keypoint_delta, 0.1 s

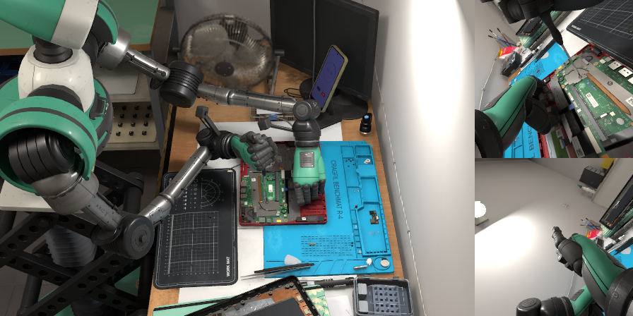R 46 1024 1170, 94 -35 5, 0 -15 -99, 0, tips 54 100 77, 23 46 56, 5 45 53, -12 42 46, -29 40 44. L 86 1236 1175, 0 100 1, 3 -1 100, 1, tips 18 -35 106, 18 -59 108, 7 -43 74, -10 -40 65, -21 -39 59. Base. Camera 1246, -4 68 73, 100 6 0

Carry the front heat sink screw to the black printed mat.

R501503498498500505499500505t501500500i499502499m500502499r500502499l500501500 L500506500499500507499500498t500500500i499497503m500500501r500500500l501501499 B500500500
